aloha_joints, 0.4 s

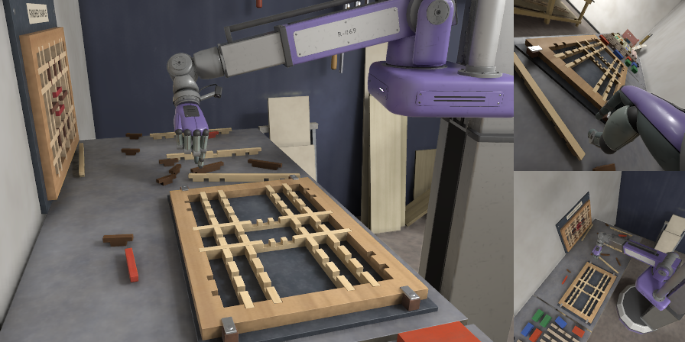R joints -9 77 127 38 -86 -109, 586 195 865, 2 3 -100, -35 93 2, 7, tips 15 29 122, 15 66 123, 6 36 86, -8 31 78, -18 32 70. Torso joints 700. Base. Camera 399 1187 1202, 5 -94 -34, -100 -5 0
[-0.151, 1.345, 0.127, 0.660, -1.500, -1.894, 0.07, 0.015, 0.029, 0.122, 0.015, 0.066, 0.123, 0.006, 0.036, 0.086, -0.008, 0.031, 0.078, -0.018, 0.032, 0.070, 0.700, 0.000, 0.000, 0.000]

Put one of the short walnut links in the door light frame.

[-0.025, 1.365, 0.185, 0.608, -1.609, -1.990, 0.07, 0.015, 0.029, 0.122, 0.015, 0.066, 0.123, 0.006, 0.036, 0.086, -0.008, 0.031, 0.077, -0.018, 0.033, 0.070, 0.700, 0.000, 0.000, 0.000]
